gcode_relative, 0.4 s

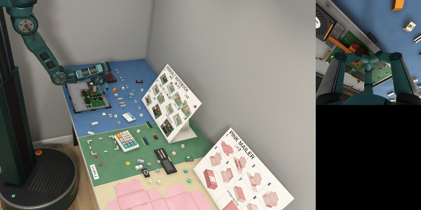R 359 267 26, 1 1 -100, 70 -71 0, 0, tips 0 -6 135, 6 4 135, -6 3 135. Base. Camera 730 -1209 1139, 1 79 -61, 99 9 14

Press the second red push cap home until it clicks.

G91 G1 X0.3 Y-0.3 Z3.1 A0.0 B0.0 C0.0 S23.9
M100 (middle) 0.2 0.1 1.0
